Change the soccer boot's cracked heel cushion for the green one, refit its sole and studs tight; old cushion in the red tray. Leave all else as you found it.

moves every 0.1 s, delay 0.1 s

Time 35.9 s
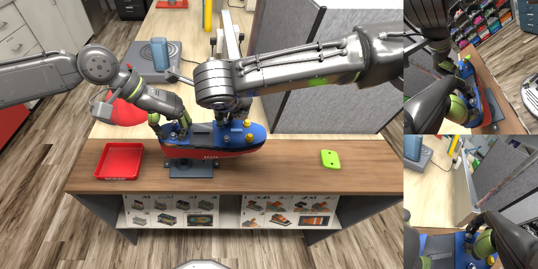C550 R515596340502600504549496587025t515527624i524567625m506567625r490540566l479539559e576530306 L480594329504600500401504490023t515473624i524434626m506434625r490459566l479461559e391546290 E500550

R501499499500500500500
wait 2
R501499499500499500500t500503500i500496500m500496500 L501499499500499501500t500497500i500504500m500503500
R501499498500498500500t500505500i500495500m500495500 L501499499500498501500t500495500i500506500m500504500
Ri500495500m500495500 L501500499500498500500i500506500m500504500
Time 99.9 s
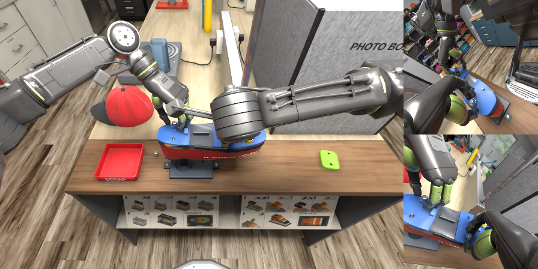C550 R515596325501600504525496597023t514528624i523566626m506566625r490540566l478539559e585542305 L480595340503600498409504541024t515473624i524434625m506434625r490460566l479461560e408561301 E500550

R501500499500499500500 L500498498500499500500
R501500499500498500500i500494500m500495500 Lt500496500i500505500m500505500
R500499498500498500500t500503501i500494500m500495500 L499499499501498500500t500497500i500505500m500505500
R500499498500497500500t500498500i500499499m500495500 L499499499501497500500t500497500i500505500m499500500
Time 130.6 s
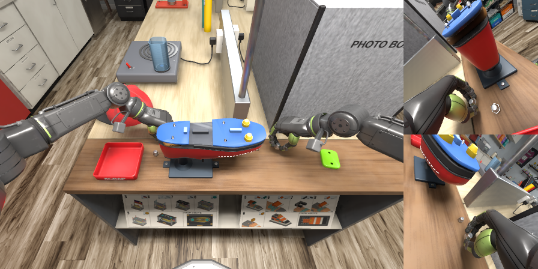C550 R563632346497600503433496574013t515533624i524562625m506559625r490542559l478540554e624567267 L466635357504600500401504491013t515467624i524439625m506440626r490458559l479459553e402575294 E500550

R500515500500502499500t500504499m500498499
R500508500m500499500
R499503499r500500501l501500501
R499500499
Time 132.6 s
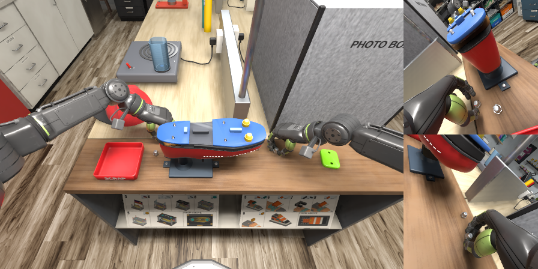C550 R564638346498600503435497576013t515533624i523561625m506559626r490542559l478540554e623570268 L466630357504600501401504490028t515475624i524432625m506432625r490458561l478459556e402574295 E500550

L500480499r500500502
L499490499r500500502l500501501
hold
L500499499r500501501
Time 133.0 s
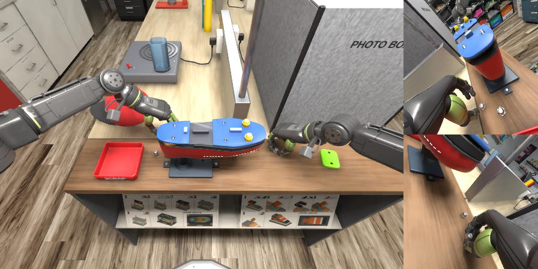C550 R564638346498600503435497576013t515533624i523561625m506559626r490542559l478540554e623570268 L466624357504600501401504490028t515475624i524432625m506432625r490458564l478460558e400569295 E500550

Lr500501501l501500501
hold
Lr500501501l501500501
Ll500501501
Lr500501501
Lt500501501i500497501m500501500
Lt499510502i498487503m499510494
Lt499523502i496474502m499519477
Lt500531499i493469498m500523459
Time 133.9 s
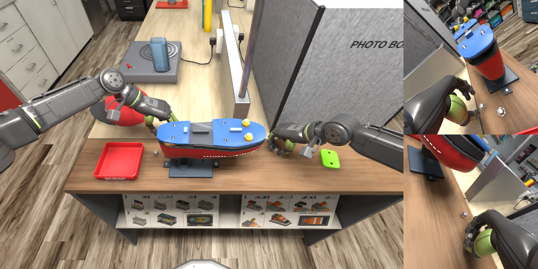C550 R564638346498600503435497576013t515533624i523561625m506559626r490542559l478540554e623570268 L467624357504600501401504491031t515478625i524428627m506435624r490460566l478461560e400569295 E500550

Lt501527496i494476495m499513464
Lm501505478
Li497495498m501501491
Lm501501494
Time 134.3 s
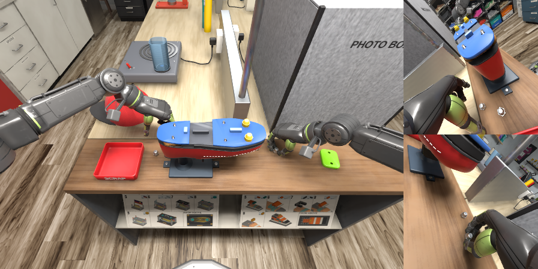C550 R564638346498600503435497576013t515533624i523561625m506559626r490542559l478540554e623570268 L467624357504600501401504491069t515511623i517397625m506457580r490460566l478461560e400569295 E500550

Lt500501500m500500495
Lm500499497
Rt500503499i500499499m500499499 L500495499t500484502i500510502
R499500499t500501500i500499500m500499500 L500487499500499500500i500512502
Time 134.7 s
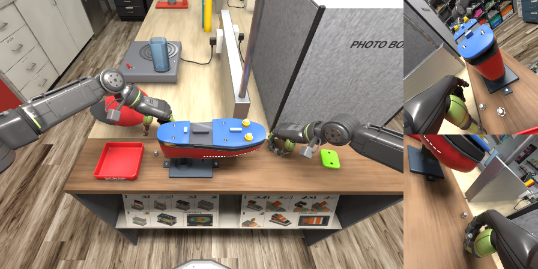C550 R564638346498600503435497576013t515533624i523561625m506559626r490542559l478540554e623570268 L467624357504600500401504491071t515512623i515395624m506457574r490460566l478461560e400569295 E500550

R499499499t500498500i500502500m500502500 L500478496500495500500t500486501i500512501
R499498499t500496500i500504500m500504500 L502471490500488500500t500491499
R500497498t500493500i500506500m500509500r500500501l500500501 L504466484500481500500t500490500i500502498
R500496498t500493500i500505500m500508500r500499503l500499502 L506463478500475500500t500488500i500506499e478475486
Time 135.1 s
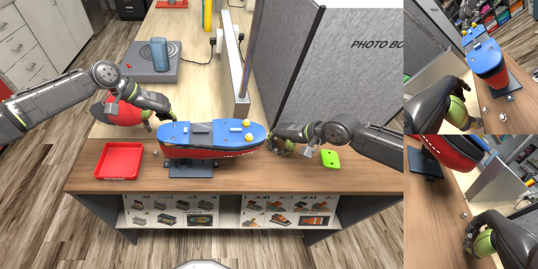C550 R563638346498600502435497576019t515530624i524564625m506562625r490542559l478540554e623570267 L467614354504600501402504478045t515493625i515410626m506456574r490460566l478461560e396565293 E500550

R499492499t500497500m500504500r500499505l501498503 L507462475500471501500t500488500i500509500e481471487
R499483499r500499505l501498503 L507463474499470500500t500491500i500511500e486474489
R500475499r500499503 L509465474499469500500t500493500i500511500e491478493
R500473500i500499500r500500502l500500502 L512467475499466500500t500499500i500511500e500484502
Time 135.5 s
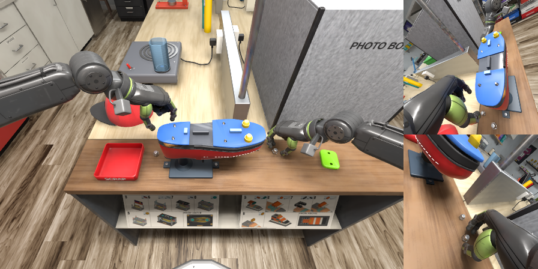C550 R563633346498600503435496576028t515525624i524568625m506568626r490540564l479538557e623569267 L471599344502600503420503440027t515480625i515420626m506456574r490460566l478461560e388555287 E500550

R500477499 L516471478499464500500t500498500i500506500
R500484500 L521477484500464500500t500498499i500503499
Rl501501501 L524485489500465500500t500493499i500506499m500500498r500500498l501500498
R500498500 L526492493500468500500t500499500i500501500m500500501r500499500l501500500
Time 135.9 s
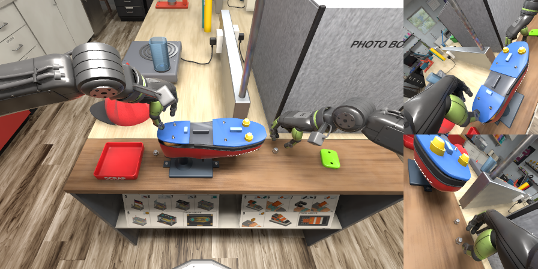C550 R564624346498600503435496576027t515525624i524568625m506568626r490540566l478538559e625565267 L478587336501600504461504408019t515477624i515429625m506456574r490460566l478461560e392547291 E500550

L525496495500473500500m500500501r500500501
L519500496500479500500r500500501l500500501
R499499498 L512502497500486500500
R498499498 L505502499500493500500t500501500
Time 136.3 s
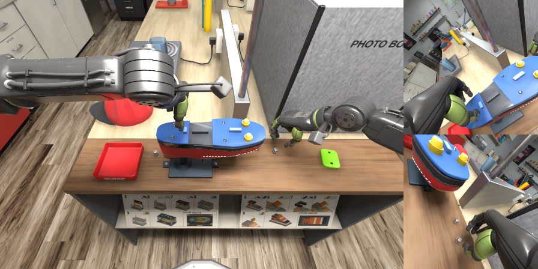C550 R563624346498600503435497576027t515525624i524568625m506568626r490540566l479539559e624565266 L488586334500600504497504400018t515476624i515429626m506456574r490460566l479461560e408544302 E500550

hold
hold
L499499499
hold
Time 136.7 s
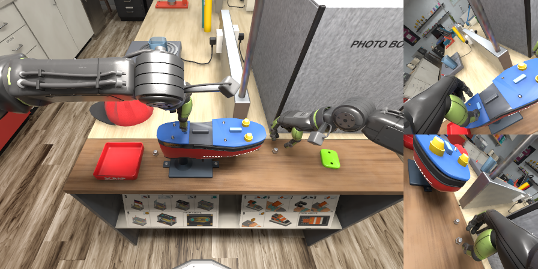C550 R563624346498600503435497576027t515525624i524568625m506568626r490540566l479539559e625565266 L489586335500600504500504400019t515477624i515429626m506456574r490460566l479461560e412544304 E500550

hold
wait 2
L499499498500499500500
hold
R498498499 L499499499
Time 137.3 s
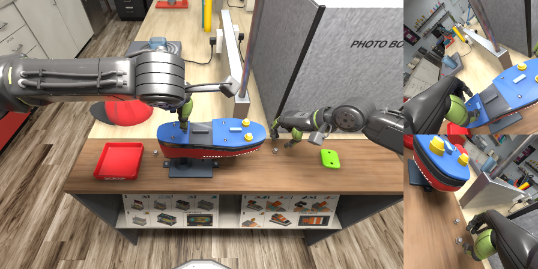C550 R563625346498600503435497576027t515525624i524568625m506568626r490540566l479539559e625565266 L489586334500600504501504400019t515477624i515429626m506456574r490460566l479461560e412544304 E500550

hold
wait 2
Rt500499501i500503501m500499499
Rt500490502i499513502m500489492
Rt500477502i496526502m499478475
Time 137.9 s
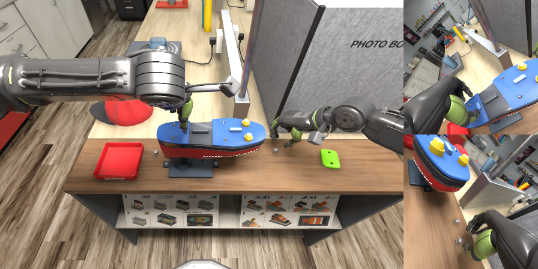C550 R563624346498600503435497576028t515525624i524568625m506568625r490540566l479539559e624565267 L489586334500600504501504400019t515477624i515429626m506456574r490460566l479461560e412544304 E500550

Rt500468499i495531498m500479461
Rt500472497i494524496m500489465
Ri497513497m500497477
Ri496505498m501498491
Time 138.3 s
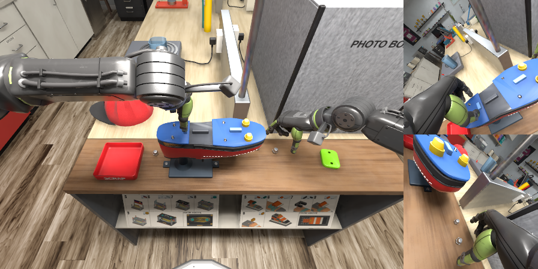C550 R563624346498600503435497576058t515499626i520597626m505544592r490540566l479539559e624565267 L489586334500600504501504400019t515477624i515429626m506456574r490460566l479461560e412544304 E500550

Rm501499494
Rt500502500i498499500
R498494499t500515501i499488501 L499506499e499500500
R497487499500499500500t500516499i500488501 L499516499
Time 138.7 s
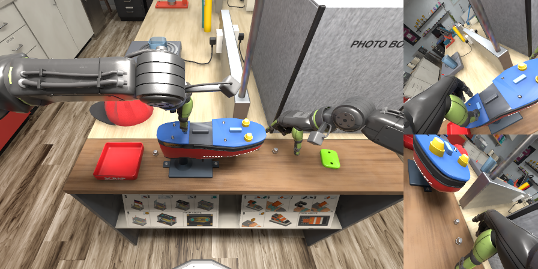C550 R563624346498600503435497576070t515488623i515603624m506543575r490540566l479539559e624565267 L489586334500600504501504400019t515477624i515429626m506456574r490460566l479461560e412544304 E500550

R496482499500498500500t500514495i500489499 L499519499
R495481498500497500500t500512488i500490489 L499516499
R490477497500494500500t501511485i501488483 L499508499
R484474496500490499500t501512488i501490485 L499503498
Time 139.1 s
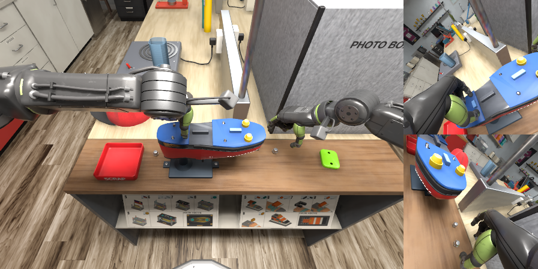C550 R562620346498600502434497575045t515506621i515589625m506543575r490540566l479539559e625564267 L489593335499600504501504400019t515477624i515429626m506456574r490460566l479461560e412548304 E500550

R480472496499487499500t501511493i501490492
R478472496499485500500t500500499i500501501e493493515
R477472496499484500500t500503499i500496499m500500497r500500498l500500498e491491518
R476472495500484499500t500499499m500501500r501500500l499500500
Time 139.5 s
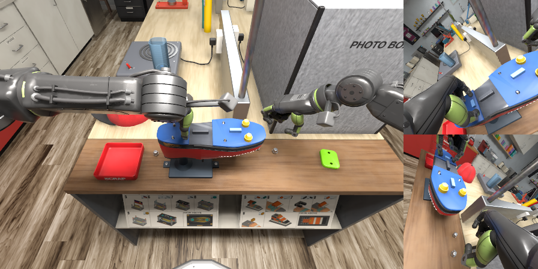C550 R554607344498600501421497561024t516520607i516575609m506543575r490540566l479539559e622561272 L489594335500600504501504400018t515476624i515429626m506456574r490460566l479461560e412548305 E500550

R474474495500485499500t500503499i501494497m500500498r500500499l500500499 L499501499500500500500
R473477495499485499500t501503500i501497500m500500501r500500501l500500501 Lt501502500
R473480494499485499500t500501500i500498500
R472481494500486500500t500501500i500498500m500500498r500500498l501501498
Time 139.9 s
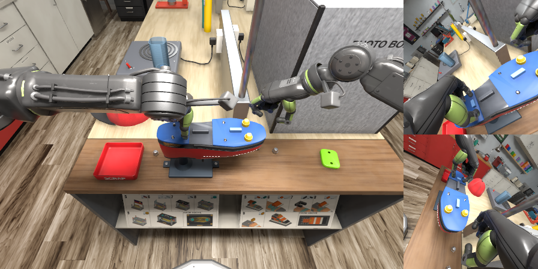C550 R544596343499600500409499541021t516521606i517571607m506543573r490540565l478539559e617558280 L489594335500600503501503400019t515477624i515429626m506456574r490460566l479461560e412548304 E500550

R475487495500489500500t500499500i500499500m500500501r500500501l501500500 L499501499
R479493496500492499500t500502499i500497499m500500499r500500499l500500499 Lt500501501
R484498496500494500500t501501500i500501500m500500502r500500502l500500502
R487501496500496500500r500500501
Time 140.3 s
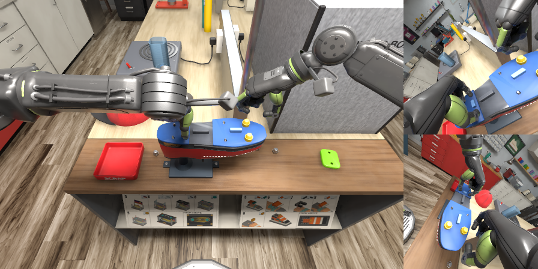C550 R534591341500600500403500524019t516522606i517569607m506543573r490540565l479539558e611557287 L489594335500600503501503400019t515477624i515429626m506456574r490460566l479461560e412548304 E500550

R491502497500498500500
hold
R498499499
hold
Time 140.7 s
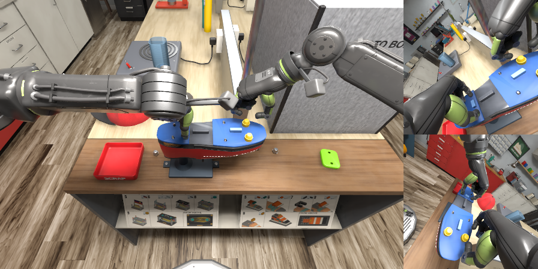C550 R530592340500600500402500520019t517523606i517570607m506543574r490540566l479539560e609558289 L489594335500600503501503400019t515477625i515429626m506456574r490460566l479461560e412548304 E500550

hold
R499501499 Lt500499500i499502500
R500511499 L499501498t500495500i500505500
R500520499 L499500498i500506500
R500520499 Lt500495500i500506500
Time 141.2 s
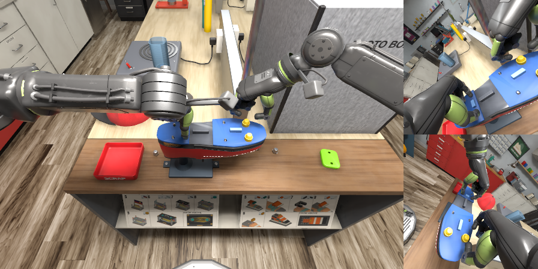C550 R530594340500600500402500520019t517523606i517570607m506543574r490540566l479539560e610559289 L489594335500600503501503400018t515476625i515431626m506456574r490460566l479461560e412548304 E500550

R499514499 Lt500494500i500506500
R499507499 Li500506500
Lt500494500i500502500
Lt500494499
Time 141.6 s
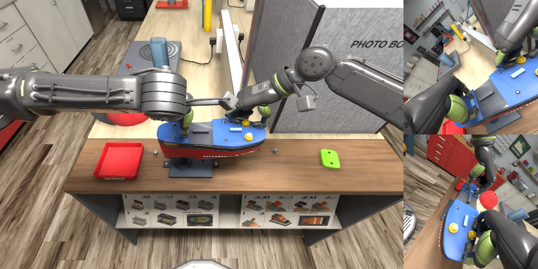C550 R530600340500600500402500520019t517523606i517570607m506543574r490540566l479539560e610562288 L489594335500600503501503400009t515471625i515437626m506456574r490460566l479461560e412548304 E500550

R500501499i500501501 L499500498500501500500t500494499i500500499
Rt499500500 Lt500494499
L499500499500500500500t500496499i501508498m500500499
L499499500t501490497i503516496m500500497r500500497l500500498
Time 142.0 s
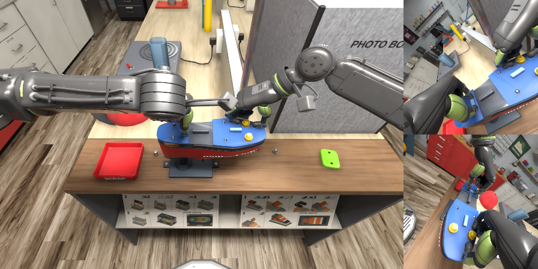C550 R530600340499600500402499520019t517523606i517570607m506543574r490540566l479539560e610562288 L489594334500600503500503400005t515466624i515436626m506456575r490460566l479461560e412548304 E500550

L499497499t502484494i504522493l501500497
Rt500500501i499501502 L499495499t501482493m500500497r500500497
L500494499t502481493m500500497r500500497l501499497
L500493499m500500497r500500497
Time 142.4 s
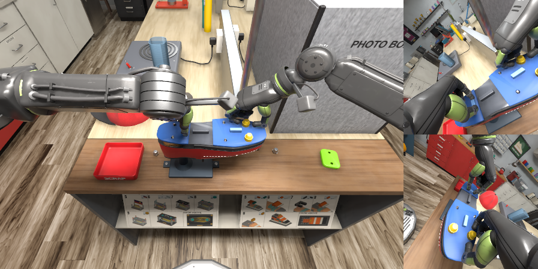C550 R530600340499600500402499520018t517523606i517570607m506543574r490540566l479539560e610562288 L489593334500600503500503400004t515467624i517440626m506456572r490460563l479461557e412547304 E500550

L500492499m500500497r500500497l500500498
L500491500m500500497r500500497l500500498
Ri499502501 L500490500
L500489499m500500497r500499497l500499498
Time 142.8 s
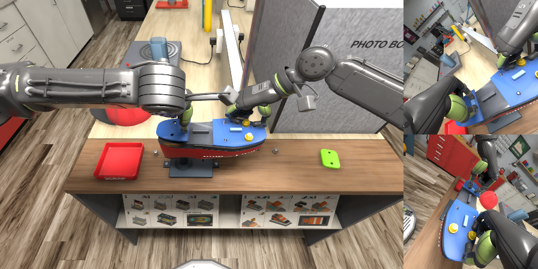C550 R530600340499600500402499520018t516523607i517570607m506543574r490540566l479539560e610562288 L489590334500600503501503400004t515466624i517439626m506456568r490460560l479460554e412546304 E500550

L499490499
Ri499502502 L499494499t503481494m500500497l500499498
L499497499
Lm500499498r499499499l500499499
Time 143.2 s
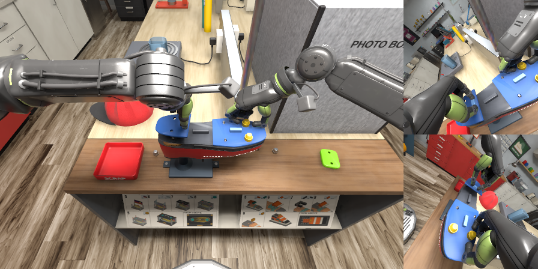C550 R530600340499600500402499520018t516524607i517570607m506543574r490540566l479539560e610562288 L489587334500600503500503400004t515467624i517439626m506456565r490459557l479459552e412544304 E500550

Rt501499500i499503502
hold
Lt503481493r500498499
hold
hold
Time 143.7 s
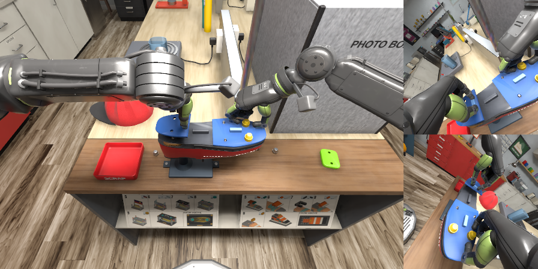C550 R530600340499600500402499520019t517523607i517570608m506543574r490540566l479539560e610562288 L489587334500600503501503400004t515466624i517439626m506455563r490458556l478458551e412544304 E500550

hold
hold
Rt499500500 L499499500
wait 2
L499499499
hold
Rt501505500i500497501
R500501499500499499500i501495500 Lt504481493
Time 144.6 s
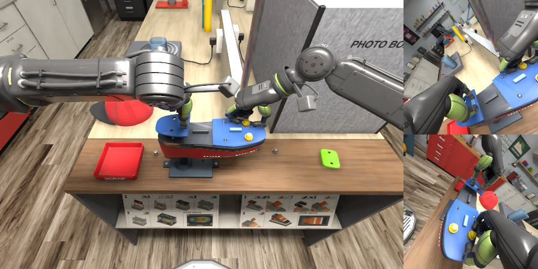C550 R530600340499600500402499520019t516523607i517570608m506543574r490540566l479539560e610562288 L489587335500600503500503400004t516466624i517439626m506455563r490457556l478458551e412544304 E500550

hold
Rt500502500i500495500
R500501499500499500500i500495500
Rt500502500
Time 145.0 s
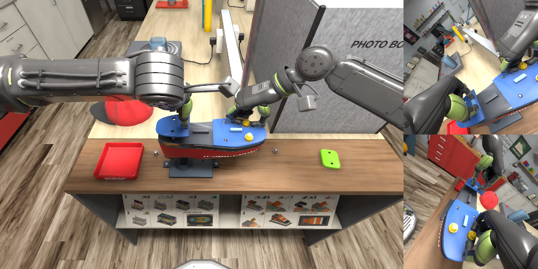C550 R530600340499600500402499519012t517528606i518566607m506543574r490540566l479539560e610562288 L489587334500600503501503400004t517466624i517439626m506455563r490457556l478458551e412544304 E500550

R500500499499499499500t500503500i500500501
R500500499499499499500t500504500
R500500498500499500500t500504500
R500501498500499500500t501504498i501495498
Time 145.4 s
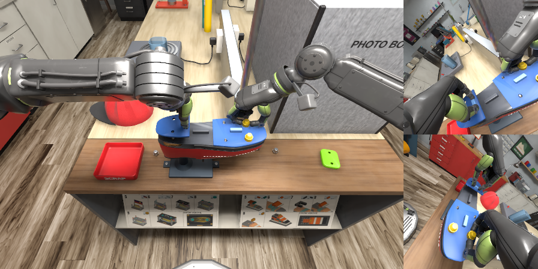C550 R530600340500600500402500518008t517530606i518563607m506543574r490540566l479539560e609562289 L489587334500600503501503400004t518466624i517439626m506455563r490457556l478458551e412544304 E500550

R500501498500499500500t502515492i503484492m500500497r500500497l500500498
R499500499500498500500t503524485i505476484
Rt504527482i506474481m500500497r500500497l501500497e499498501
R500498498t504528481i506473481m500500497r500500497
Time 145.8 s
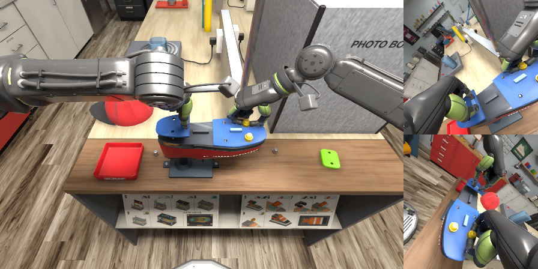C550 R530600340499600500401499516006t518532606i518562607m507543572r490540564l478539558e609562289 L489587334500600503501503400004t518466624i517439626m506455563r490457556l478458551e412544304 E500550

R500497499m500500497r500500497l501501498
R499495499i506473480m500500497r500500497l500500498
R499494499m500500497r500500497l500500498
R499492499
